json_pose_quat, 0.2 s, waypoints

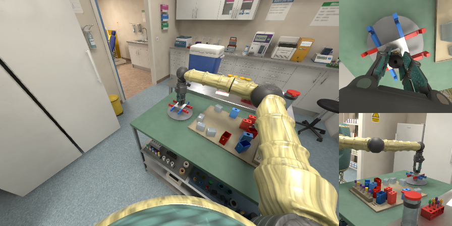R 873 -261 118, 0 0 -100, -100 -9 0, 30. Base. Head -12 40. Camera 134 -18 636, 75 -15 -64, -20 -98 0
{"arm": {"position": [0.873, -0.261, 0.118], "rotation": [0.003, 0.740, -0.673, 0.000], "gripper": 0.030}, "base": [0.000, 0.000, 0.000], "head": [-0.201, 0.694]}

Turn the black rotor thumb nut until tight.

{"arm": {"rotation": [0.007, 0.737, -0.676, 0.001], "gripper": 0.046}, "base": [0.000, 0.000, 0.001], "head": [-0.199, 0.694]}
